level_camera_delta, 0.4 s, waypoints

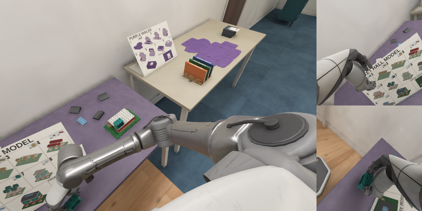R -348 710 107, 0 100 1, -59 0 -81, 41, tips 14 22 134, 26 79 135, 7 79 135, -11 45 61. L -577 435 131, 0 100 0, 54 0 -84, 42, tips 14 -21 134, 26 -80 136, 7 -80 135, -11 -44 71. Base. Camera 777, 0 75 66, 100 0 0

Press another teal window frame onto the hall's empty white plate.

R537477588500501500485t504537488i498480495m499482494r500502499 L500500500t500501500i501500500m500500500r500500500 B500500500
